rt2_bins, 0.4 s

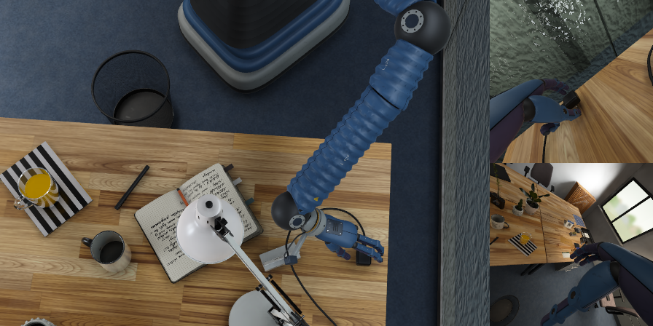R 628 85 1368, 0 0 -100, 100 0 0, 116, tips 15 -27 139, 23 111 142, 6 111 142, -11 111 137. L 533 945 779, -1 20 -98, 69 -71 -15, 62, tips 18 -53 143, 24 -131 135, 6 -130 141, -8 -23 72. Camera 927 1189 2709, -18 -28 -94, -77 64 -5

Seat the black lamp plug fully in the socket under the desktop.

0 128 128 128 128 128 128 0 128 128 128 128 128 128 128 128 128 128 128 128 128 128 128 128 128 128 112 126 145 130 128 148 134 128 147 131 128 128 128
